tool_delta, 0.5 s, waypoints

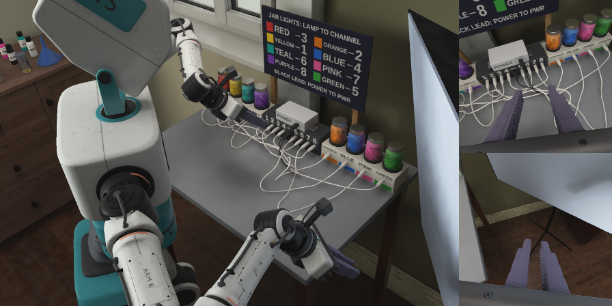R 188 848 632, 62 76 17, 27 0 -96, 17. L 13 800 1149, 59 71 38, 54 0 -84, 44. Base. Camera 1801, -5 62 78, 100 9 0

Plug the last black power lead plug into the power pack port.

done
